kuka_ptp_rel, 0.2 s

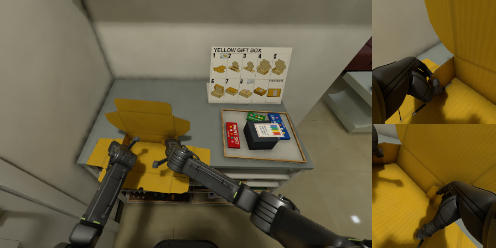R joints 26 7 -61 84 -9 -56 61, 495 81 805, 14 18 -97, 97 17 17, 61, tips 12 -10 103, 13 91 103, 5 37 62, -8 34 56, -17 32 51. L joints 1 13 -12 94 -29 -63 97, 522 280 794, 46 -10 -88, -39 -91 -10, 0, tips 20 -38 89, 15 -49 90, 5 -38 52, -8 -35 47, -18 -35 43. Torso joints 791. Base. Camera 127 0 1456, 63 0 -78, 0 -100 0

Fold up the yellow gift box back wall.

R: PTP_REL {A1 -0.03, A2 0.03, A3 0.00, A4 0.08, A5 -0.03, A6 -0.03, A7 0.00}
R: GRIP(61.8)
L: PTP_REL {A1 -0.04, A2 0.05, A3 0.16, A4 0.81, A5 -0.12, A6 -0.38, A7 -0.12}
